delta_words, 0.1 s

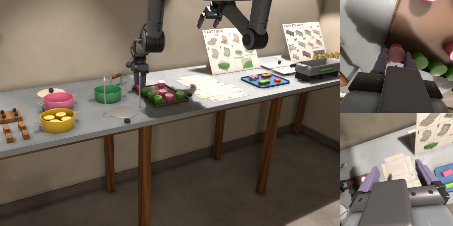R 227 331 2000, -23 83 51, 91 0 41, 94. L -139 628 1778, 0 100 0, 69 0 -73, 43. Base. Camera 1469, 2 41 91, 100 -4 0

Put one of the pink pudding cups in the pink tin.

R right 0 L up 12 close 4 B500500500
